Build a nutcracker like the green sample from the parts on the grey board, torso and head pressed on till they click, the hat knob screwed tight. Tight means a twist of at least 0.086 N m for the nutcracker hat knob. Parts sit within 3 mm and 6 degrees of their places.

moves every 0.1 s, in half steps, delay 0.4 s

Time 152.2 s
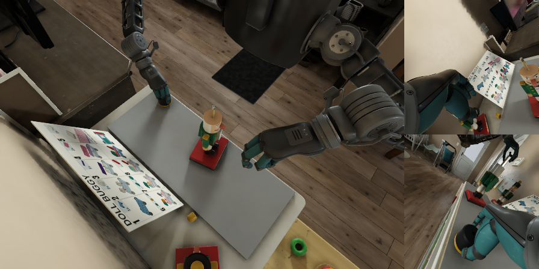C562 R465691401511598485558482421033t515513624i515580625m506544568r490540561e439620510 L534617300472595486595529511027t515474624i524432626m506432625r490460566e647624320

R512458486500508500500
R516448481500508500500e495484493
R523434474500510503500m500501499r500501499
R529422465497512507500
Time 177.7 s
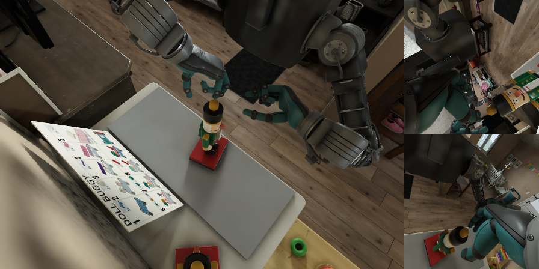C562 R506612343498600490599503514046t515513624i524574625m506574625r490540566e450595418 L535617339404521520480498402025t515480624i515425626m506456574r490460566e631665332

R502508499504496499500t501517496i500493498m500494498r500500498 L553476495489492466500
Rt500501500i500501500m500501500r499500500 L550476495489492466500
Ri500502501m500503501 L548476496490490468500e534422493
L544478496490490468500
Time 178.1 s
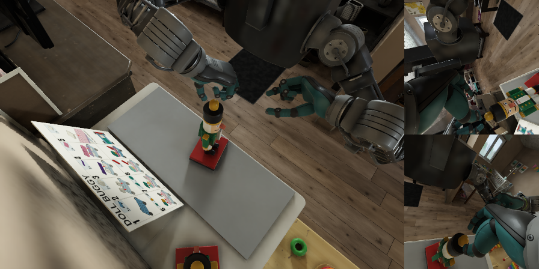C562 R511615343500600499597500523035t515521624i523571625m506570625r491540566e456596412 L547612337412545511485495401025t515480624i515425626m506456574r490460566e641651327

L542480497487490468500
L538482498487490468500
L535484498487488468500
L530484498487488468500
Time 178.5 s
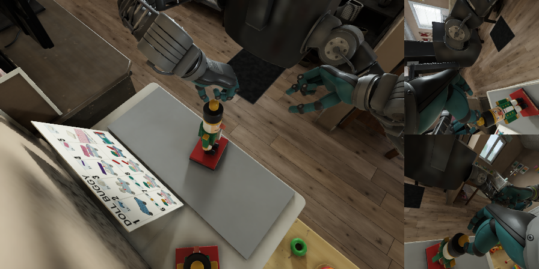C562 R511616343500600501597500524033t515523624i523571625m506571625r490540566e457596411 L558608336425566501490490401025t515480624i515425626m506456574r490460566e648636324

L526486499488490469500
L522488500487490470500
L514492500486490473500
L508494501490492478500
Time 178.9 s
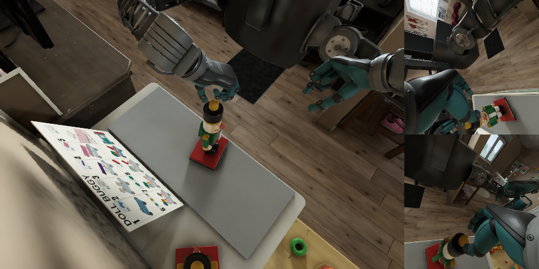C562 R511616343500600501597500524035t515522624i523572626m506571625r490540566e457596411 L567605335443581488495482402025t515480624i515425626m506456574r490460566e656618326

R500500500 L506496501493494483500
L503498500494494487500
L500498500495496493500
L500500500
